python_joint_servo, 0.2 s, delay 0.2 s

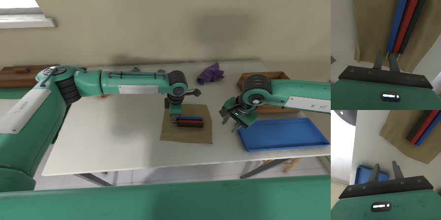R joints 91 67 -105 133 -99 80 -57, 409 -287 72, 0 1 -100, 84 54 0, 38. L joints 80 10 -95 96 79 -84 -6, 504 -65 23, 0 0 -100, -100 4 0, 19. Torso joints 570. Head -3 53. Camera 129 -6 572, 60 -3 -80, -5 -100 0
right.servo_j([1.597, 1.177, -1.824, 2.323, -1.721, 1.392, -0.989])
right.gripper.move(0.038)
left.servo_j([1.389, 0.181, -1.665, 1.679, 1.374, -1.464, -0.099])
left.gripper.move(0.019)
torso.move(0.570)
head.move(-0.050, 0.923)

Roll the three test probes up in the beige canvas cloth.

left.servo_j([1.379, 0.181, -1.671, 1.682, 1.366, -1.460, -0.094])
left.gripper.move(0.000)
